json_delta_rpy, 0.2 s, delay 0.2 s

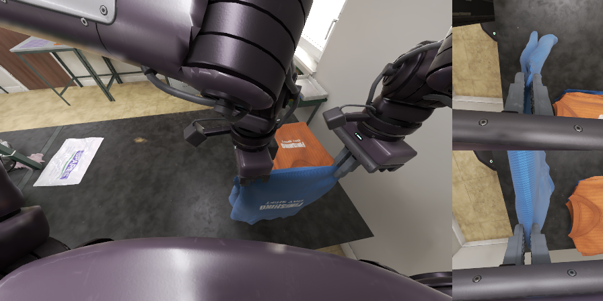R 310 -240 384, -10 -1 -99, 98 15 -10, 7. L 275 -25 383, -11 -1 -99, 98 15 -11, 8. Base. Head 4 54. Camera 127 4 689, 59 4 -81, 7 -100 0

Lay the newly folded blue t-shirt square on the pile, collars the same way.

{"right": {"grip": 0.04}, "left": {"grip": 0.04}, "base": {"forward": 19.0, "left": -50.4, "turn_left": 0.9}}
